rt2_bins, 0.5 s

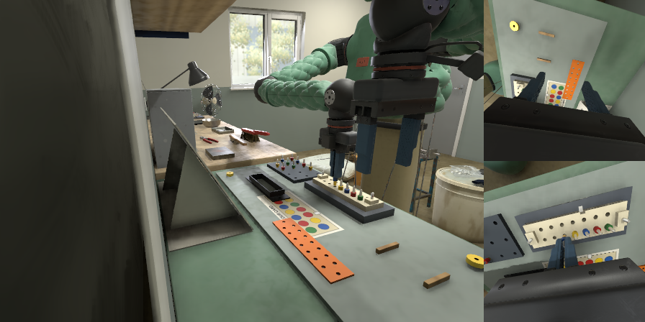R 729 288 945, 0 0 -100, 20 98 0, 5. L 921 513 1072, 0 0 -100, 98 -20 0, 72. Base. Camera 1299 707 1193, -50 -81 -30, -84 54 -3

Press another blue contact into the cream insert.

0 128 128 120 128 128 128 255 128 128 128 128 128 128 89 128 128 128
